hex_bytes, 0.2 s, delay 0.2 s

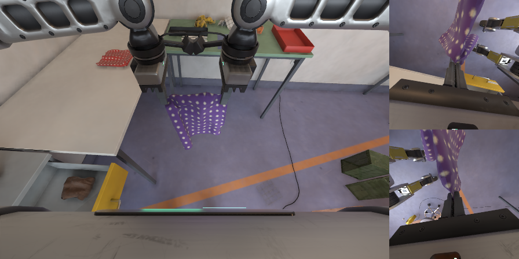R 83 275 281, -4 100 0, 0 0 100, 3. L -89 276 281, 4 100 0, 0 0 -100, 2. Base. Head 0 57. Camera 1326, 0 84 54, 100 0 0

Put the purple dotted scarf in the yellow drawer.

808805805800800800FFF7F7807802800800800F627FC8008F2800800
